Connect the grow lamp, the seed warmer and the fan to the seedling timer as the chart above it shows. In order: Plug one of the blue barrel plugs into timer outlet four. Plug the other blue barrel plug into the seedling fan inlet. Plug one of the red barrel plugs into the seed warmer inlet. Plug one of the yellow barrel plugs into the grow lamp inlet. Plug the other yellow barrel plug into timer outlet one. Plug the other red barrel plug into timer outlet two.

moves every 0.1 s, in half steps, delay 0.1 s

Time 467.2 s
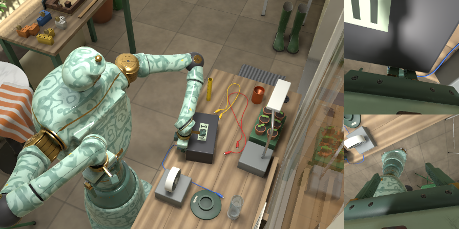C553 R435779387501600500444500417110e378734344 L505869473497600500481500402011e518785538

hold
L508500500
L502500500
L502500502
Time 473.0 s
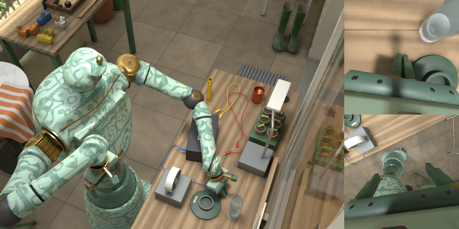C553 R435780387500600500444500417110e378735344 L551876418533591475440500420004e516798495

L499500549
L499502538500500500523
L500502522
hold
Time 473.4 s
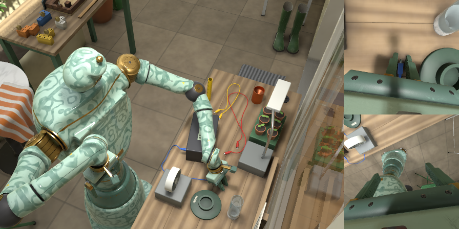C553 R435779387500600500444500417110e378735344 L551876427533591475440500420027e518798505

hold
hold
hold
L498500502502500502500
L493492507506500509500
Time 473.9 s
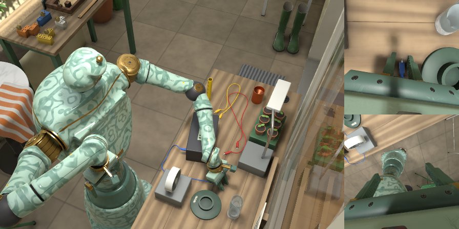C553 R435779387500600500444500417110e378735344 L551876427533591475440500420027e518797506

L486484512513500517500
L483476515518500522500
L479474516519500526500
L479474514519500526500
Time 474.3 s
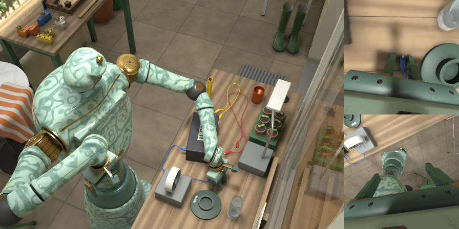C553 R435779387500600500444500417110e378735344 L549874430523596483440500420027e519795504

L484478511517500519500
L491486506510500512500
hold
hold
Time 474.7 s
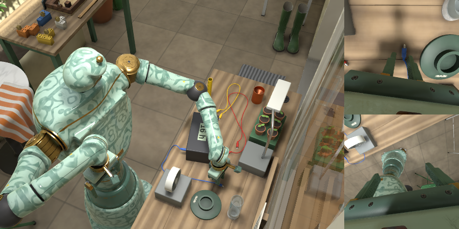C553 R435779387500600500444500417110e378735344 L545869432509599493440500420027e519792501

L500500498500486498500
L499502494500474498500
L500508492500472500500
L499516494500476500500
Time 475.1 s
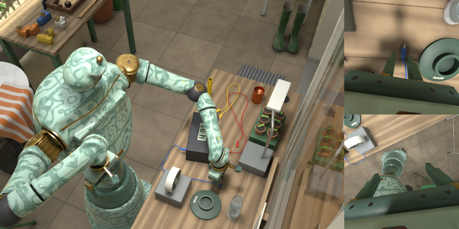C553 R435779387500600500444500417110e378735344 L545870431510599495450500413027e519792499

L499522496500486500500
L498524498500494500500
L500522500
L500520500
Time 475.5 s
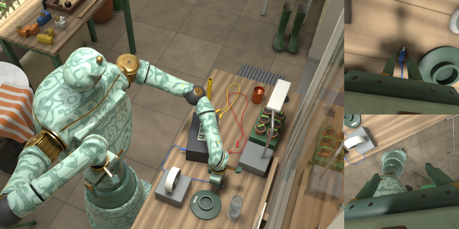C553 R435779387500600500444500417110e378735344 L545874430510599496458500409027e517794496

L500512502
hold
hold
L500500500500500500473
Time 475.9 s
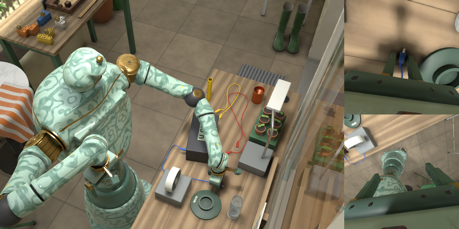C553 R435779387500600500444500417110e378735344 L545877430510599496458500409027e517796496

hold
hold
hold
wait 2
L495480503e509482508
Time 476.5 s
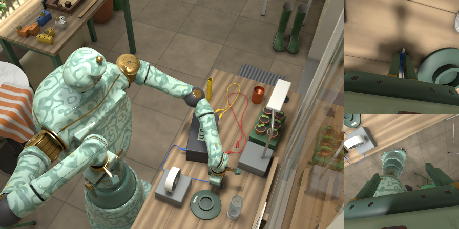C553 R435779387500600500444500417110e378735344 L545877430509599496458500409011e517796496

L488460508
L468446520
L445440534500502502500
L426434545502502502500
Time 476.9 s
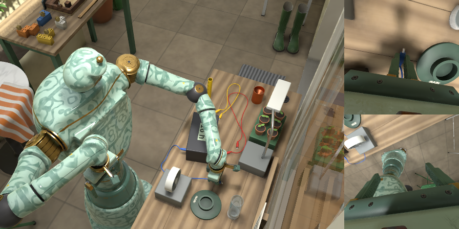C553 R435780387500600500444500417110e378735344 L542870432510599496458500409012e519791500

L415432551
L411436550503502505500
L405440547
L397454539
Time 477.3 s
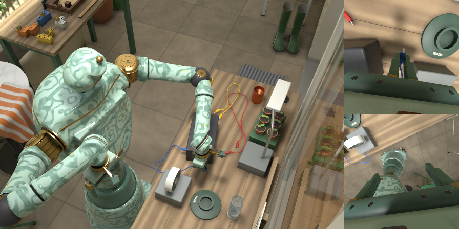C553 R435779387500600500444500417110e378735344 L525856442510599495457500410011e523782514

L387472529502502502500
L379490518501502504500
L378504507
L382516490502500502500
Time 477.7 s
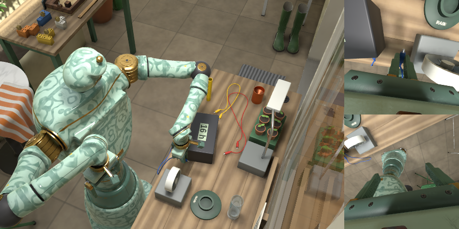C553 R435779387500600500444500417110e378735344 L502850448508600496456500410011e523778516

L385528474502498502500
L389538461502496502500
L403544451500496502500
L431550446500496502500
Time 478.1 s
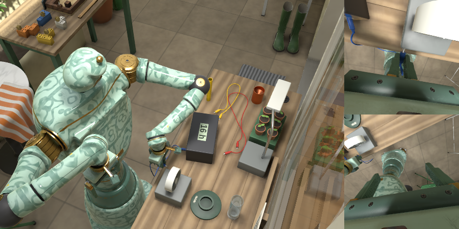C553 R435779387500600500444500417110e378735344 L478856443507600498458501409011e521783496

L460552445499496504500
L487544459498496502500
L502534478
L506520491
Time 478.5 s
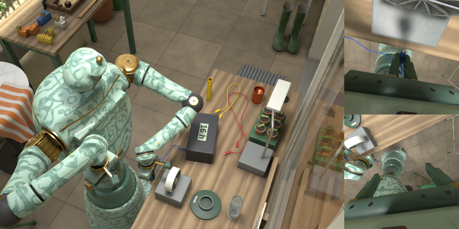C553 R435779387500600500444500417110e378735344 L468867432506600498461501408011e513793483

hold
hold
hold
hold
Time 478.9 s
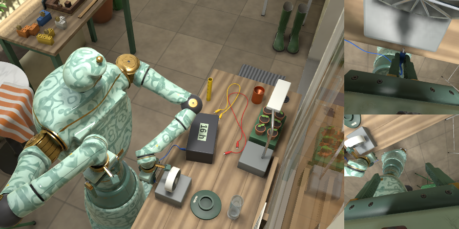C553 R435779387500600500444500417110e378735344 L469869431506600497461500408011e513794483

hold
hold
hold
hold
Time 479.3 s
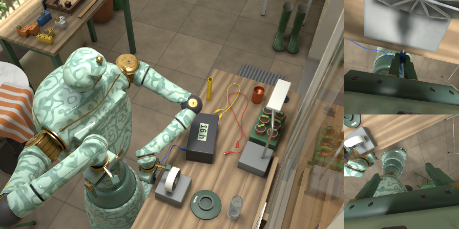C553 R435779387500600500444500417110e378735344 L469869431506600497461500408011e513794483

hold
hold
L509498506
L517498509
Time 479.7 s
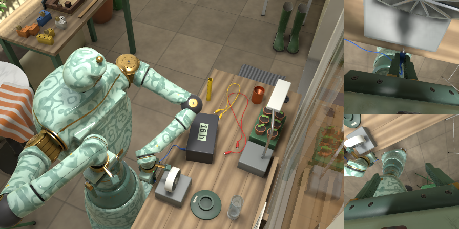C553 R435779387500600500444500417110e378735344 L469869431506600497461500408011e513793483

L515500507
L510500502
L507500497
L509500496
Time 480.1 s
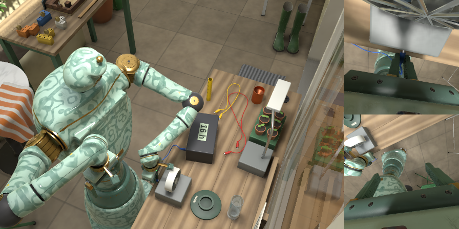C553 R435779387500600500444500417110e378735344 L472869433506600497461500408011e514793485

L513500494
L518500493
L520500492
L522502492
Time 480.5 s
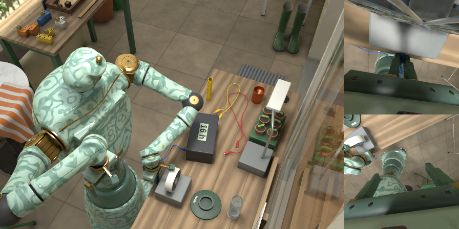C553 R435779387500600500444500417110e378735344 L473869432505600498460500408011e515793486

L522502492
L515502495
L506500499
L498500502
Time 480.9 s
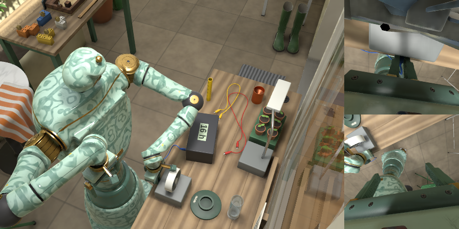C553 R435779387500600500444500417110e378735344 L474869431505600498460500408011e515793486

L497500504
hold
hold
L500498502500500500513
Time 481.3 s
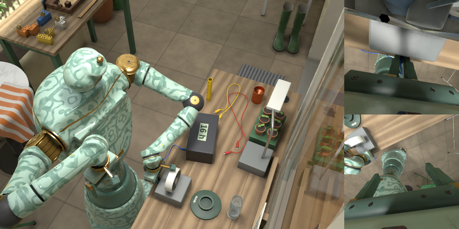C553 R435780387500600500444500417110e378735344 L474869431506600497460500408011e515793486

L500496500
L498486500
L495474503500500500503
L499462506500504500500
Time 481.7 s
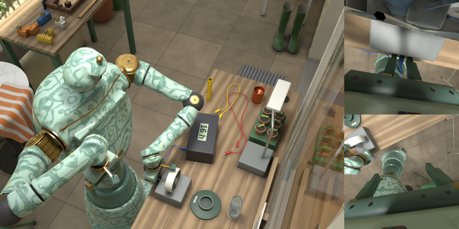C553 R435779387500600500444500417110e378735344 L474867431506600497460500408027e515791486

L506456511500510500500
L523450531500528498500
L541448551498550498500
L566450559496568497500
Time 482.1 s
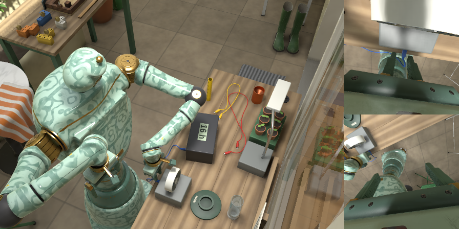C553 R435780387500600500444500417110e378735344 L476858434507600496451500413027e518785489

L584458559496576497500
L595464557497578495500
L600468550495578495500
L606474541494578497500
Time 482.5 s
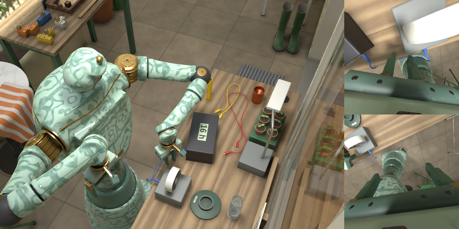C553 R435779387500600500444500417110e378735344 L492849447505599489413499450027e523779515

L611482536496578499500
L612490532496578499500
L612496530494578499500
L612500530494578501500
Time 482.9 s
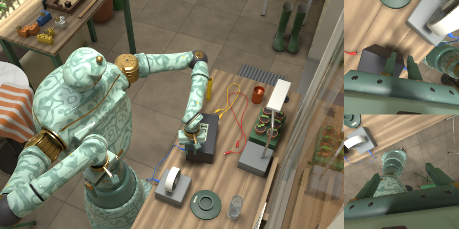C553 R435779387500600500444500417110e378735344 L516845455498599484400499505027e520777535

L612504532496578501500
L610510533496580501500
L605522536494580501500
L594544540495576503500
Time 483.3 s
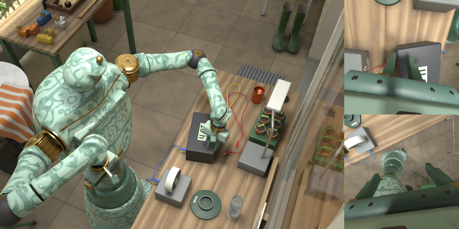C553 R435779387500600500444500417110e378735344 L540845462486598484419498559027e520780536

L579564544497570504500
L558568538498558502500
L539560528498542500500
L522550514500524498500
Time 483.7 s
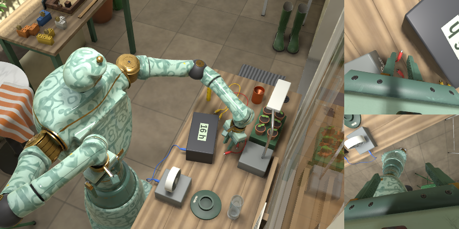C553 R435779387500600500444500417110e378735344 L557857470476596489458500591027e521787527

L509540506
L500522500500504498500
L500508500500502498500
hold
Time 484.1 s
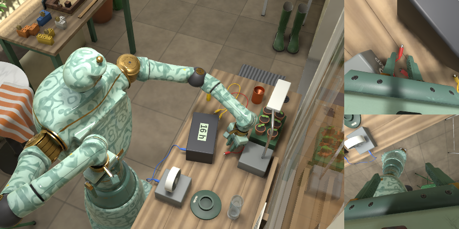C553 R435779387500600500444500417110e378735344 L560865473475596492468500595027e520792521

hold
hold
hold
L496516499
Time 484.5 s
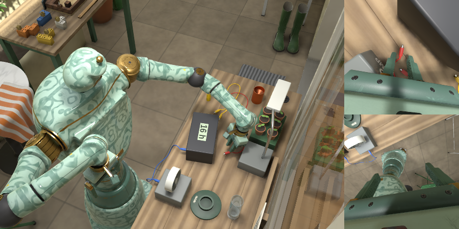C553 R435779387500600500444500417110e378735344 L560865472476597492468500595027e520792521

L494532499500498500500
L494538499
L496536499
L498530500
